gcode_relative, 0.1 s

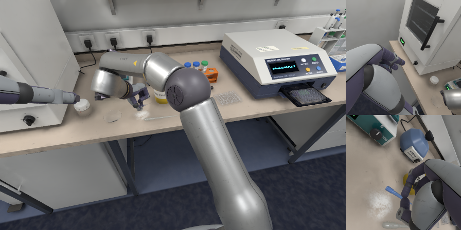R 592 -111 47, -12 -31 -94, 86 -51 6, 0, tips 18 41 113, 23 56 113, 5 31 80, -11 28 70. L 286 100 389, 67 -28 -68, -31 -95 9, 106, tips 17 12 136, 28 -115 137, 5 -116 138, -18 -116 134. Camera 45 -30 546, 65 -26 -72, -37 -93 0

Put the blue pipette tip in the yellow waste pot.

T1 G91 G1 X7.1 Y-14.0 Z14.5 A-3.5 B1.5 C0.7 S0.1
